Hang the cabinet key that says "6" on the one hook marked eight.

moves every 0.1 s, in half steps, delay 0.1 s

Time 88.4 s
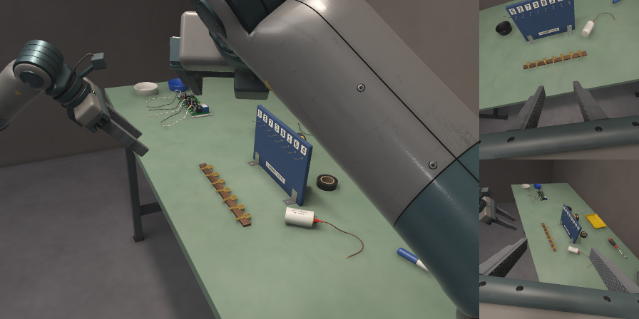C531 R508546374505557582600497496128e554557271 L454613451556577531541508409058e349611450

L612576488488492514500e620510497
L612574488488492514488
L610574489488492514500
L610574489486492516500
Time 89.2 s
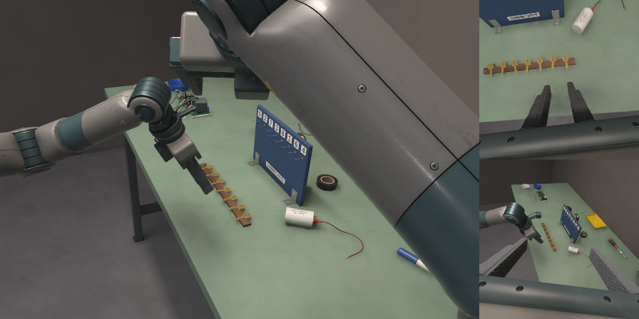C531 R509546374505557582600497496128e554557271 L491638448538590522548502412034e389617445

L579552492492494510500
L544530495
hold
hold
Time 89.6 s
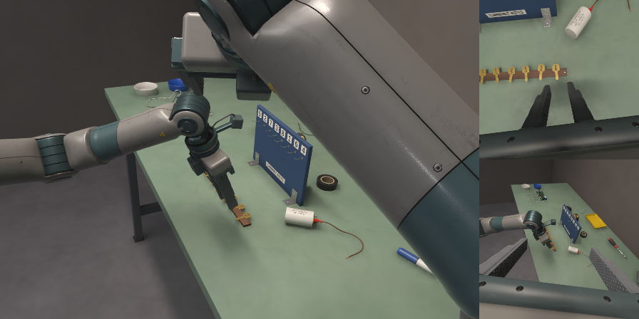C531 R509546374505557582600497496128e554557271 L504647446531593519550501414034e404617440

hold
R497498499
hold
L498498501
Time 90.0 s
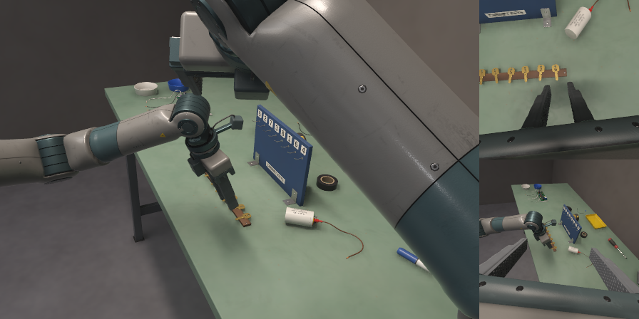C531 R508546374505557582600497496128e554557271 L504647446532593519551501414034e404617440

L496496500
hold
hold
hold
L508522509499498498486
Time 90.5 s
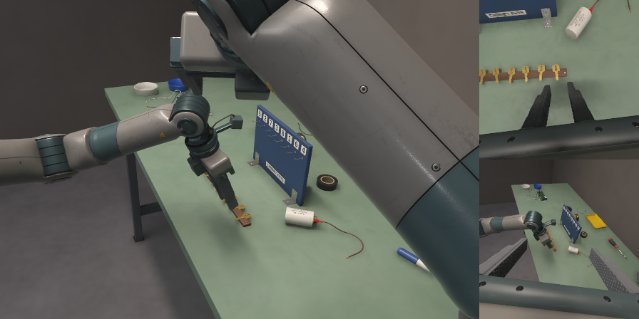C531 R509546374505557582600497496128e554557271 L504647447532593519551501414034e404617440

L518546517
L526566524
L529570525
L526564519
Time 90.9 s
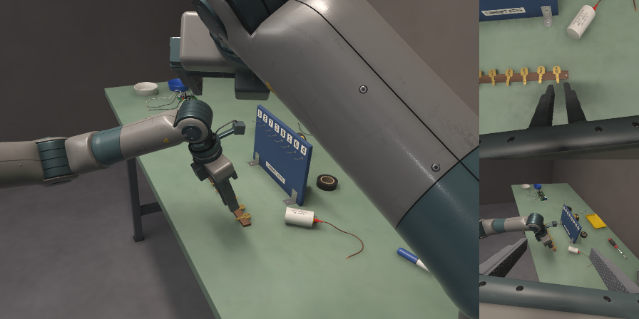C531 R509546374505557582600497496128e554557271 L506653449532593519551500414020e404619439

L520554514
L512538509
L508526505
L504514502
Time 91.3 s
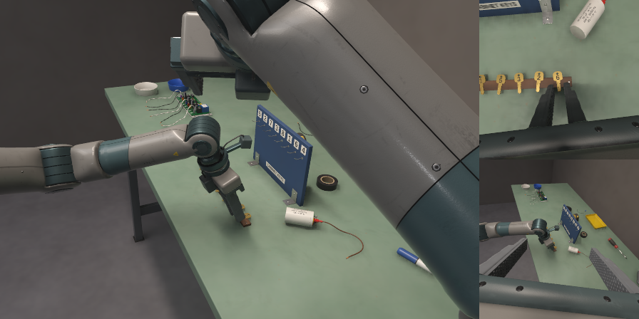C531 R509546374505557582600497496128e554557271 L510662452532593519551500414020e406622437

L501506502
hold
hold
hold
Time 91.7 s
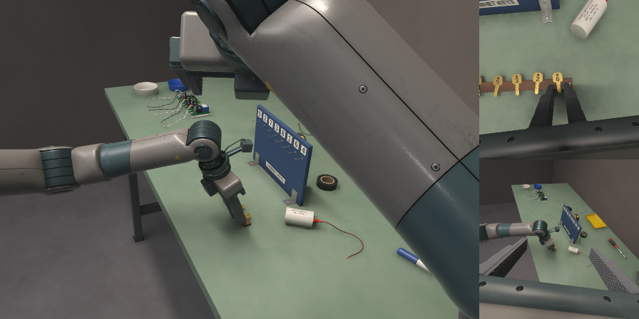C531 R508546374505557582600497496128e554557271 L510664452532593519551500414020e406622436

L498498501500500500480
hold
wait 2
L499492498
L498482501
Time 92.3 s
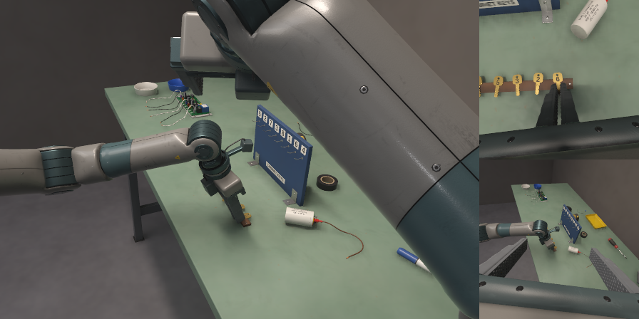C531 R509546374505557582600497496128e554557271 L511664452532593519551500414007e406622436

L500460504503500493500
L502436511509500480500
L502434511512500477500
L500454507507500481500
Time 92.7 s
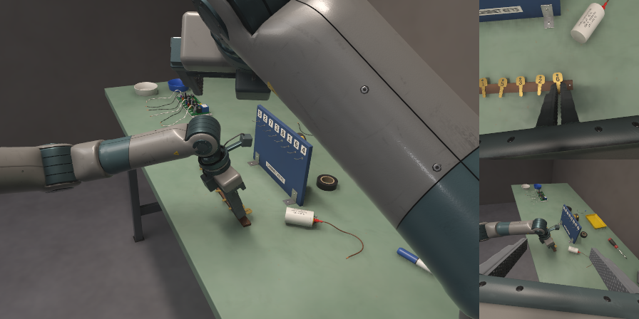C531 R509546374505557582600497496128e554557271 L511659453535591520551500414007e405621437

hold
hold
L500496500
hold
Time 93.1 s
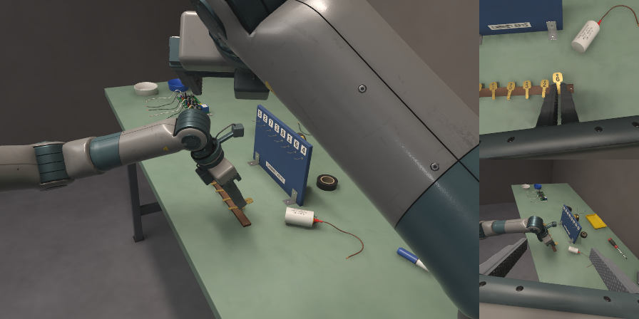C531 R508546374505557582600497496128e554557271 L511654454542588523551498414007e402621439

hold
hold
L500488516509502488500
L506478534515502475500e463524501
L508470549520502464500
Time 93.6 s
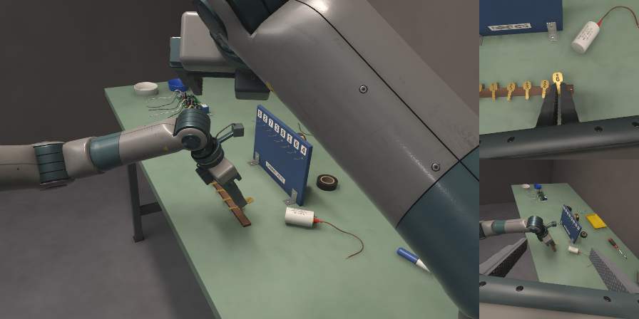C531 R509546374505557582600497496128e554557271 L512653454543587524551498414007e401621439

L511466552522504459500
L512466554522504459500
L514466554523504458500
L519466554523504458500
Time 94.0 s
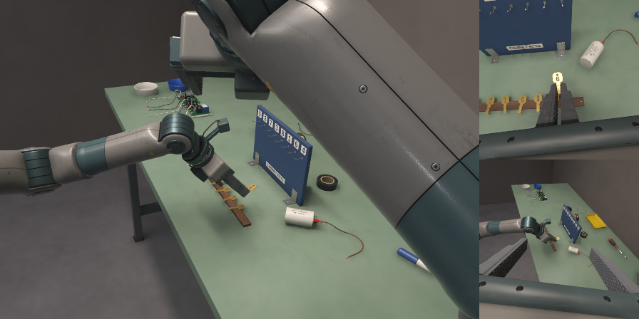C531 R508546374505557582600497496128e554557271 L513649463560573532549498413007e392626439

L520468556523502458500
L521468558523502458500
L521470558524502459500
L522470559524504459500
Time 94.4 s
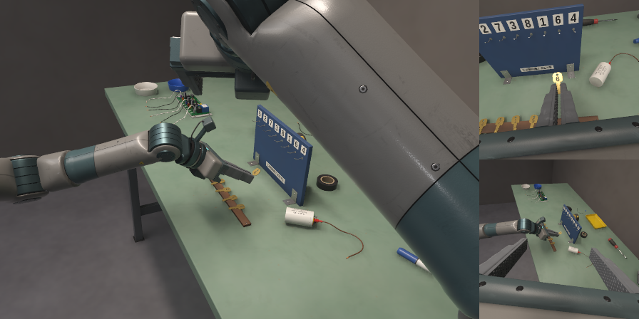C531 R509546374505557582600497496128e554557271 L517644472575553539547498412007e385632438

L524472558524504459500
L526472559523504458500
L528472558523502458500e520548460
L529474560523502458500e536546455
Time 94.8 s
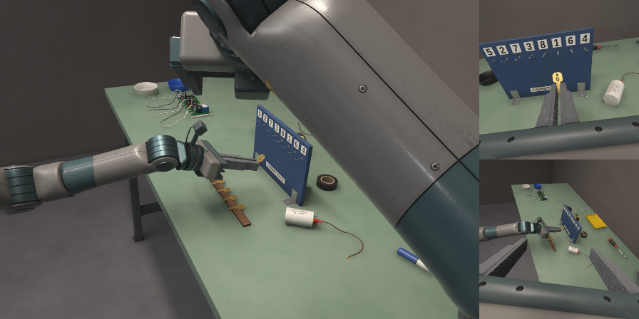C531 R508546374505557582600497496128e554557271 L521640481585530542545499411007e382637435

L529476555523502460500e546538456
L519484542516502472500e539524467
L509490523508500483500e526514482
hold
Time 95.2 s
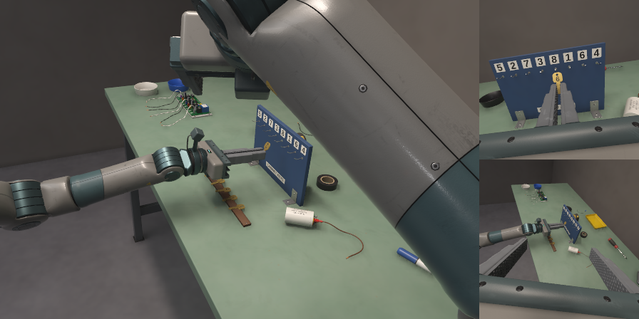C531 R509546374505557582600497496128e554557271 L526636491590506543543500410007e387643429

hold
hold
hold
hold
